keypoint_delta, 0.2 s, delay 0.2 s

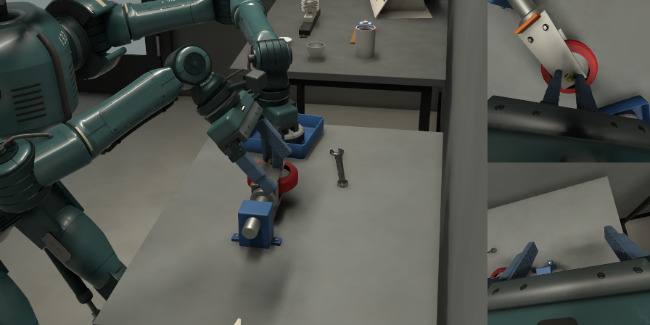R 31 589 1120, 62 77 -15, -23 1 -97, 110. L 33 710 1388, -1 100 1, -50 -1 86, 23. Base. Camera 804, -2 46 89, 100 3 0

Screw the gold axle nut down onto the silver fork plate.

R500500500 L500500500479500469521500531 B500500500
